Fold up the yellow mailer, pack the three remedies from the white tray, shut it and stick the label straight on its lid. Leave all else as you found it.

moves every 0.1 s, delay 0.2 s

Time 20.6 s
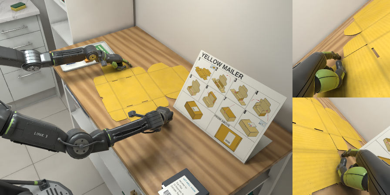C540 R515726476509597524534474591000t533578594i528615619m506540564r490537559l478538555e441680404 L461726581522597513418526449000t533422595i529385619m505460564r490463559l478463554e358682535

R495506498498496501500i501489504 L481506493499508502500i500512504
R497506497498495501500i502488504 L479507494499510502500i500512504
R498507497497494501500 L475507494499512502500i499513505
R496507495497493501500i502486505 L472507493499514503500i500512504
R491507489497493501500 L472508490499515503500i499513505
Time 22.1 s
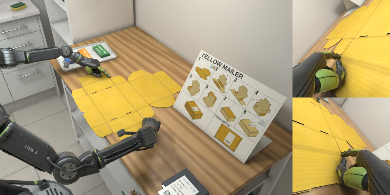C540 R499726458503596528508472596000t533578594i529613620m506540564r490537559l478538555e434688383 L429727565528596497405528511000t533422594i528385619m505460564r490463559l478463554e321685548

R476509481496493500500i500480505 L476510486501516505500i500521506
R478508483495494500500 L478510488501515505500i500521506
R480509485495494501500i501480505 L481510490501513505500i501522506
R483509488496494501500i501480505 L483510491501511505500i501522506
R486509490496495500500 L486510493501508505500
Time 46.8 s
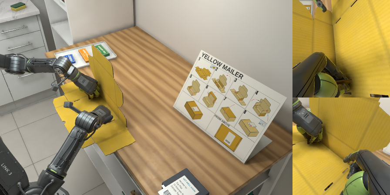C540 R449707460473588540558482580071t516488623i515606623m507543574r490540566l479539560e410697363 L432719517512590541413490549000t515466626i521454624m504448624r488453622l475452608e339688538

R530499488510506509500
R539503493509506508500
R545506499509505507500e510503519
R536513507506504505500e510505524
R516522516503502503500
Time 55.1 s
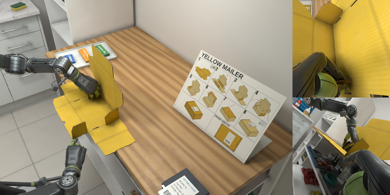C540 R424734441497575566496434575071t515488623i515604624m507543574r490540566l479539560e370700350 L432719517512590541413490549000t515467626i521455624m504448624r488453622l475452608e339688538

R501467512485505500500i500506498
R501470519486506500500i500510497
R500474525489506500500i500514496
R499479529492505500500i499519494
R498484531494504500500i499520493
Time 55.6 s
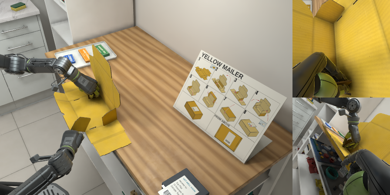C540 R423720445501589546502454589065t515488623i516592627m507543574r490540566l479539560e382695343 L432719518512590542413489549001t513468626i520456623m504448624r488453622l475452608e339688538

R500488530496503500500i498514494
R501491529m499501501
R503494527
R506497521i498504498r499501500
R502501500i497502498
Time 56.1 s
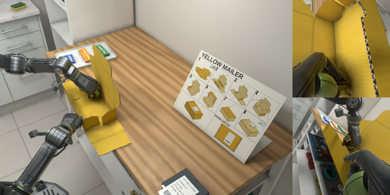C540 R421714459503592540506460592074t516488623i516611622m506543574r491540566l479539560e389703357 L432719518512590542413489549001t513468626i520456623m504448624r488453621l475452608e339688538

R496506479i495503498
R495510466499503500500i496500499
R499511460500504500500i497498500e474476461
R507511457501505500500i498496501e475471462
R512511456500506501500i499495502e478469465
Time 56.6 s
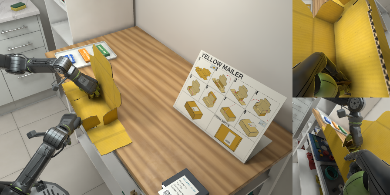C540 R420716452504592539507460592075t515488623i515612621m506544574r490540566l478539560e382696345 L432719518512590541413489549001t514468626i520456623m504448624r488453621l475452608e339688538

R516511459500508502500i500493503e480474473
R517509464499511502500i501496502
R518506470498514503500i502499501
R518504476498517505500
R519504479497518506500
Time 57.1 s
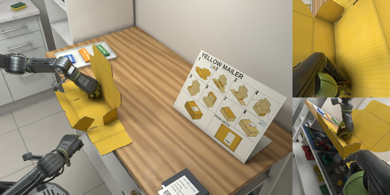C540 R427721429508592539522460589071t515488623i514604624m506544574r490540566l478539560e370684332 L432719518512590541413489548001t514468626i520456623m504448624r488453621l475452608e339687538

R519505481498518506500
R516507485501517505500
R513510488504517504500
R512512491505517504500
R511512493506516504500
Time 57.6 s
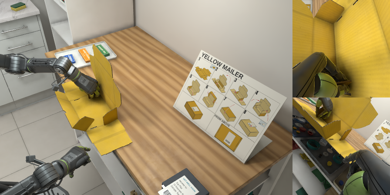C540 R436724418510593536553464577071t515488623i515605624m506544574r490540566l478539560e361686335 L432719518512590541413489548001t514468626i520456623m504448624r488453621l475452608e339687538

R507507496504510503500
R503503499
hold
hold
hold
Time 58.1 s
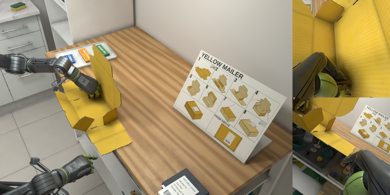C540 R439728415513590541568462563071t515488623i515605624m506544574r490540566l478539560e355689339 L432719518512590541413489549001t514468626i520456623m504448624r488453621l475452608e339687538

hold
R501499502
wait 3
R502499502 L497520502 B499500500
R505499504 L499520504 B496500500
R508500506 L502520506 B493500500
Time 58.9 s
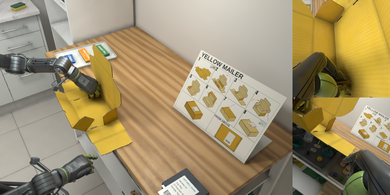C540 R439728415513590541568462563071t515488623i515605624m506544574r490540566l478539560e355689339 L432719518512590541413489549001t514468626i520456623m504448624r488453621l475452608e339687538

R509500507 L504520507 B490500500
R509500507 L504520508 B490500500
R507500505 L502520506 B492500500
R505500504 L500520504 B495500500
hold
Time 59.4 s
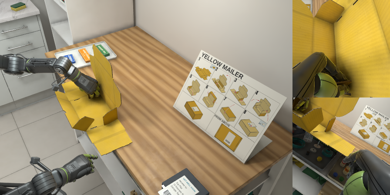C540 R439728415513590541568462563071t515488623i515605624m506544574r490540566l478539560e356692339 L432719518512590541413489548001t514468626i520456623m504448624r488453621l474452608e338686535

hold
L501501502500500500500
Re506492490
Re516480478
Re523473473 Lt501485496i499505498r501503499
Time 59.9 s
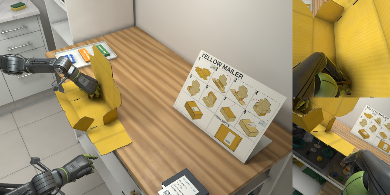C540 R439728416513591541568462563071t515488623i515605624m506544574r490540566l478539560e357691337 L433719518512590541413490548000t515466626i521453625m504448624r487453622l474451609e338686535

Re525473475
Re525475479
Re523477483
Re521480487
Re518482490
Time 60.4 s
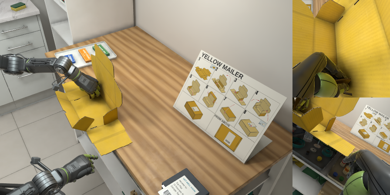C540 R440728416513591540568462563071t515488623i515605624m506544574r490540566l478539560e369678325 L433719518512590541413490548000t514465626i521452625m504448624r488453622l473451609e338686535

Re516485493
Re514486494
Re513488495
Re512490496 Lt500486495i499507497
Re511491497
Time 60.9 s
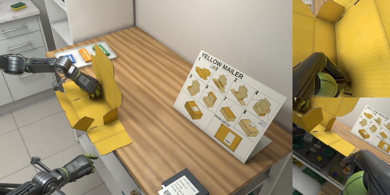C540 R440728416513591540568462563071t515488623i515605624m506544574r490540566l478539560e378669321 L433719518512590541413490548000t515465626i521451625m504448624r488453622l473451609e338686535

Re510491498
Re509491498
Re509492498
Re509492498
hold
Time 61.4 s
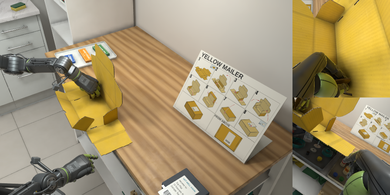C540 R440728416513591540568462563071t515488623i515605624m506544574r490540566l478539560e383665320 L433719518512590541413490549000t514465625i520452625m504448624r488453622l473451609e338686535

Re509492499
Re512490499
R498503502
R496513507501502502500 L499503502
R498517513502503502500
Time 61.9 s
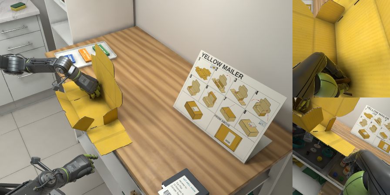C540 R440728416513591540568462563071t515488623i515605624m506544574r490540566l478539560e388662319 L433719518512590541413490549000t514465625i520452625m504448624r488453622l473451609e338686535

R508508515 L499504503
R515495513 Lt500487496
R513482508501500501500e525484501
R507473506502499503500e522475497
R502469506503499503500e515475496
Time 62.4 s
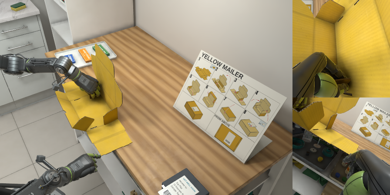C540 R443731422512590542570462560071t515488623i515605624m506544574r490540566l478539560e394665323 L433719518512590541413490549000t514465625i520452625m504448624r488453622l473451609e338686535

R498468506504499503500i500501500
R495469508505500504500
R494470511506500504500i500502499
R492472514508501503500
R490475516509502502500
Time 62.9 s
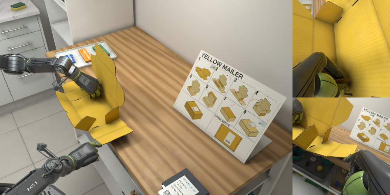C540 R443715425505587548572463558071t515488623i515604624m506544574r490540566l478539560e399654321 L433719518512590541413490548000t514465625i520452625m504448624r488453622l473451609e338686535

R489476517509502502500i501505498
R489480519509504501500i501506498
R488491522509507498500i501507498
R486499526510509496500i501508497
R485501528510509496500e463561524
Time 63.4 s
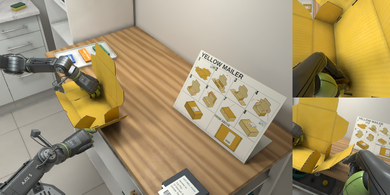C540 R438703434506579561577457548070t515488623i515603625m506544574r490540566l478539560e393665323 L433719518512590541413490548000t514465625i520452625m504448624r488453622l473451609e338686535

R486502526508510495500e459556530
R489504520505513495500
R491505515502516495500i501499501
R492506513500518494500i501497501e447536543
R493506513499518494500i501496502e447529548
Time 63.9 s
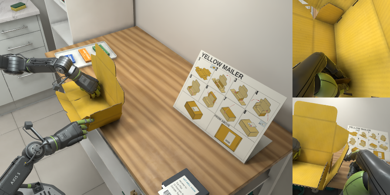C540 R432705447526568568580445524074t515488623i515611621m506544574r490540566l478539560e368695340 L433719518512590541413490548000t514465625i520452625m504448624r488453622l473451609e338686535

R494506513498518495500i501495502e450522551
R496505515498517497500e463516548
R500503518498514500500i501495502e486514542
R504499517498510503500e508513530
R506495513499502507500e527511513
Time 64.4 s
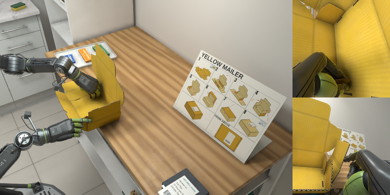C540 R431707453552566554579439498072t515488623i515606623m506544574r490540566l478539560e347706365 L433719518512590541413490548000t514465625i520452625m504448624r488453622l473451609e338686535

R507493510500496510500e537508502
R508492509501494511500e536506501
R508492509501495509500i501500499e530505505 L499504501
R508493509500496507500i500500499e524505509
R507493509500498506500e519504511
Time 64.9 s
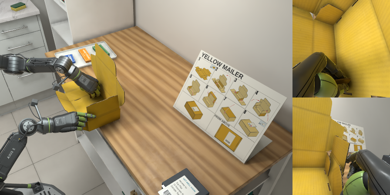C540 R434705460542574553587451498071t515487623i516604624m506544574r490540566l478539560e363710370 L433719518512590541413490548000t514465625i520452625m504448624r488453622l473451609e338686535

R507494509500498505500i500499500e517503512
R508495509500498504500i501497501
R508495508499498501500i501496502
R507495509499497499500i501494502
R507496509499497498500t502502501i501494502
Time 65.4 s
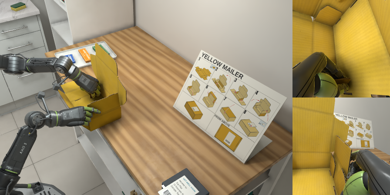C540 R438703464532577555591460502071t514487623i515602624m506544574r490540566l478539560e372712376 L433719518512590541413490548000t514465625i520451625m504448624r488453622l473451609e338686535

R506497507i501495502
R502498505500499499500i501495501
Rm501500500
Rt503503501i501497500 Li500508497r500500499
R499499501
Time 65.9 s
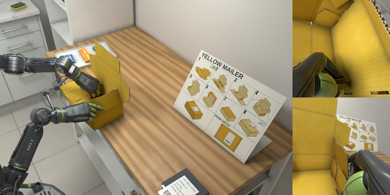C540 R441701467532577555590458506068t514487623i515597626m506544574r490540566l478539560e376712377 L434719519513590541413490548000t514465625i520451625m504448624r488454621l473451609e338686535

hold
Lt501487496r500499500
Ri502497501
hold
Rm499500501
Rt503502501i502496501
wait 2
Rt502503501
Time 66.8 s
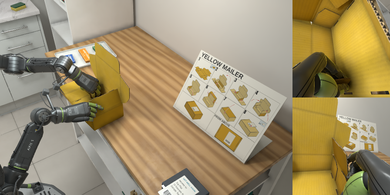C540 R441701467532577555590458506067t515487623i515596626m506544575r490540566l478539560e376712377 L433719519513590541413490548001t514466625i521452625m504448624r488453621l473451609e338686535

Rm501500500
hold
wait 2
R503500503500497500500
R508500504500495500500t501502500
R510500504500494500500
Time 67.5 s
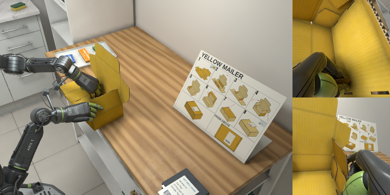C540 R441701468532577555590458506067t516488623i515596626m507544575r490540566l478539560e377712377 L433719519513590541413490548001t514466625i521452625m504448624r488453621l473451609e338686535

R510500504500494500500m499500500
R510499504500493500500
R510499503500494501500
R506499502500496500500t502503501
hold
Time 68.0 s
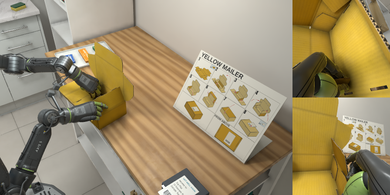C540 R447702469526577558589458516066t515488623i515596626m506544575r490540566l478539560e387710373 L434719519513590541413490548001t514466625i521452625m504448624r488453621l473451609e338686535

Rt502504501
hold
hold
hold
hold
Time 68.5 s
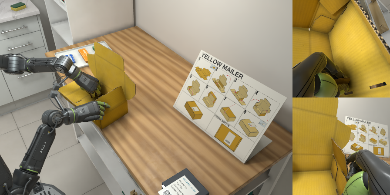C540 R448701469525577558589457518065t516489623i516595626m506544575r490540566l478539560e388709373 L434719519513590541413490548001t514466625i521452625m504448624r488453621l473451609e338686535

hold
hold
Rt501503500
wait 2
Rt501502501
Rt501502501
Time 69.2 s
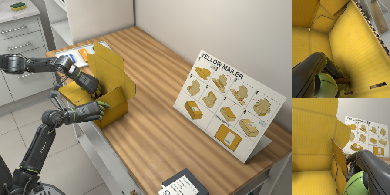C540 R448701469525577558589458518064t516490623i516595626m506544575r490540566l478539560e387709373 L434719519513590541413490548001t514466625i521452625m504448624r488453621l473451609e338686535

hold
Rt501502500
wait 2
Rt500502501
hold
R502499503500498501500
R506499505500496501500t501502500
R510500506500494500500
R511500506501494500500
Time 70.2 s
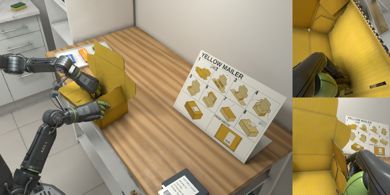C540 R450701470523577559589458520064t514490623i516595626m506544575r490540566l478539560e390708373 L433719519513590542413490548001t514466625i521452625m504448624r488453621l473451609e338686535

R511500506500494500500t502502501m501500500
R510499506500494500500
R507499505t503502501i501498501
Rt503502500
hold
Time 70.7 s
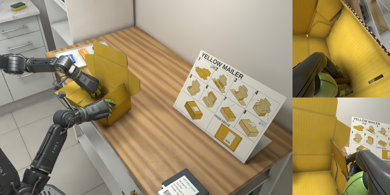C540 R455701473517577561586458528064t514490623i516595626m507544574r490540566l478539560e399705371 L434719519512590542413490548002t515467626i521452625m504448624r488453621l473451609e337686535

Rt503502500
Rt503501500i501499500
Ri501500500m499500500
Ri501501499
hold
Ri500501500
Rt503501500i500501500
hold
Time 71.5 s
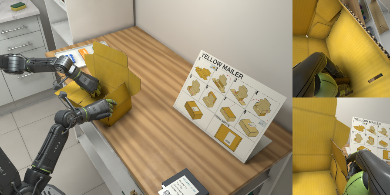C540 R456701473517577561586458528065t515491622i516597626m506544574r490540566l478539560e399705371 L433719519512590542413490548002t515467626i521452625m504448624r488453621l473451609e337686535

Ri499506499
Rt503501500i499508498
hold
Ri500503499
hold
Rm501499500
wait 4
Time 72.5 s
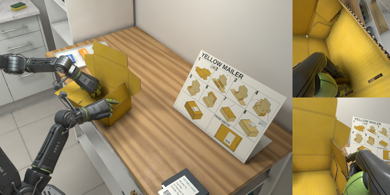C540 R456701473517577561586458529069t516490622i515605624m506543574r490540566l478539560e399705371 L433719519512590542413490548002t515467626i521452625m504448624r488453621l473451609e337686535

hold
Rm499500500
hold
hold
Rm500500501
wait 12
L498508498
Rm500501501 L498513499
L497517500
L497520502t502481494i500504498
L496520502
Rm500499499
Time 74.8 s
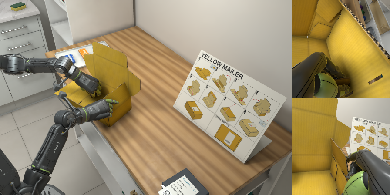C540 R455701472517577561586458528069t516491622i515605624m506544575r490540566l478539560e399705371 L434719519514590542413492548003t515469626i521455624m504448624r488453621l473451609e337686535

hold
hold
hold
R500500502500500500500
hold
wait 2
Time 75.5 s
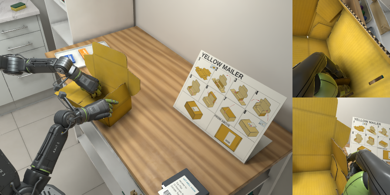C540 R455701472517577561586458529069t517490622i515605624m506544574r490540566l478539560e399705371 L434719519514590541413492548003t515469626i521454624m504448624r488453621l473451609e338686535

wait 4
R505501505500497500500e510494497 L495520503
R510501508500494500500
R512501509500494500500
R512501509500494501500m500500502 L495521503
R512501509500493500500
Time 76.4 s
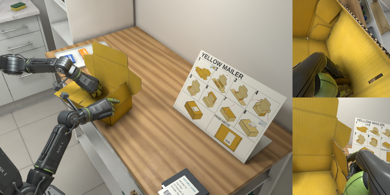C540 R458701474514577562584458534069t517490622i515605624m506543573r490540566l478539560e404702369 L435719519515590542413492548003t515469626i521454624m504448624r488453621l473451609e338686535

R512500509500493500500t500502501
R508500507m499501502
Rm499501503
Rm500502503
hold
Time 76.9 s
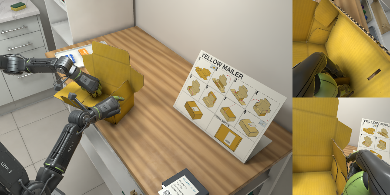C540 R462701476508577563581458541070t518489622i515605624m506543574r490540566l478539560e411697368 L435719519515590542413492548003t516469626i521453624m504448624r488453621l473451609e337686535

Rt499503500
hold
Rt499502500
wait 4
Rt499502501
hold
hold
Rt499503500
hold
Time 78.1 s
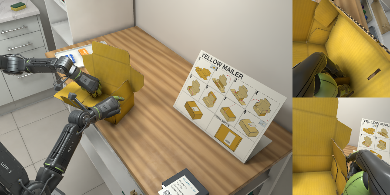C540 R462701476508577564581458541070t516489622i515605624m506544574r490540566l478539560e411697368 L435719519515590542413492548003t516469626i521453624m504448624r488453621l473451609e337686535

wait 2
R503503501503493500500 L494521502
R505504498506487500500 L495521502
R507505496507485500500 L496521502
R506505497507485501500 L496521503
R506503500506488501500t500501501
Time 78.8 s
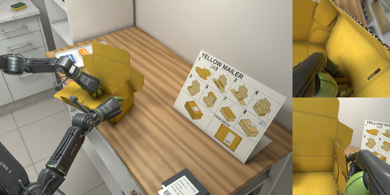C540 R463702476500573568575455548069t515491622i515605624m506544575r490540566l478539560e417689361 L435719519515590541413492548003t516469626i521453624m504448624r488453621l473451609e338686535

R509501500503493501500m500499499
R508500503500497502500
R506499507498500502500t501503500
R505498510497501502500m500500499
R505498510496501502500
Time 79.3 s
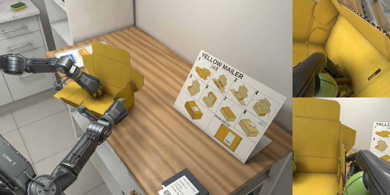C540 R466702475488568572568453556071t515488622i515606623m506544575r490540566l478539560e427676358 L435719519514590541413492548003t516469626i521453624m504448624r488453621l473451609e338686535

R504497510496501501500
R503497510497502500500
R502498510497503499500i501499500
R501498508497504498500
R501499506498503498500
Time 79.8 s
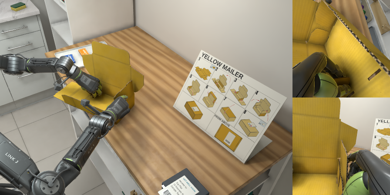C540 R467702479489572568571458557069t515490622i515606624m506544574r490540566l478539560e427679363 L435719519514590541413492548003t516469626i521454624m504448624r488453621l473451609e338686535

hold
hold
R500500503t503501501i501498501
Ri500497501
Ri500496501
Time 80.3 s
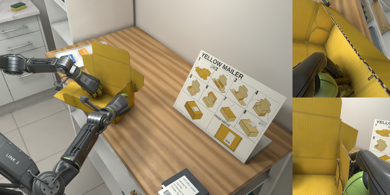C540 R468701480493574567572458555069t514490622i515605624m506544574r490540566l478539560e426681365 L435719519514590541413492548003t516469626i521454624m504448624r488453621l473451609e338686535

Rt503503501i500495501
Rt504503501
Ri501495502
Ri501495502
Ri501494501
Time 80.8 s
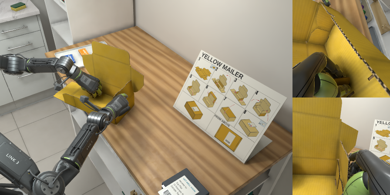C540 R468701480493574567572458555068t515489622i515600625m506544574r490540566l478539560e426681365 L435719519514590541413492548003t516469626i521454624m504448624r488453621l473451609e338686535

Ri500495501
hold
hold
Rt503502500
hold
Ri500499500
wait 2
Ri501500500
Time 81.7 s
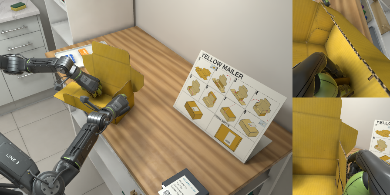C540 R468701480493574567572457555066t516489622i516597626m506544574r490540566l478539560e426681365 L435719519514590541413492548003t516469626i521454624m504448624r488453621l473451609e338686535

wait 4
Ri501499501
hold
hold
Ri500499500
hold
Ri500501499
Ri500502499
hold
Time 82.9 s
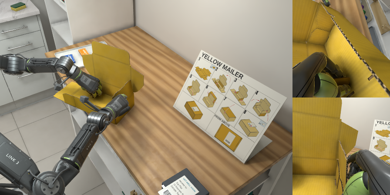C540 R468701480493574567572457555066t516489622i516597626m506544574r490540566l478539560e426682365 L435719519514590541413492548003t516469626i521454624m504448624r488453621l473451609e338686535

hold
hold
Ri501499500
hold
Ri501498501
hold
Ri500497501
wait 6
R497500506498494499500
R495500508497487497500
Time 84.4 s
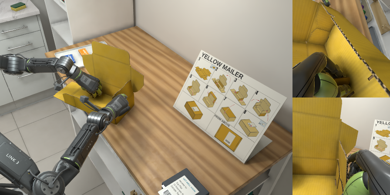C540 R468701480493574567572457555066t516489622i515597626m506544574r490540566l478539560e426681365 L435719519514590541413492548003t516469626i521454624m504448624r488453621l473451609e338686535

R496500509497484496500
R496500509497484496500
R496501509496486498500i503498501
R496502508494488500500i504498501
R495503508493489500500
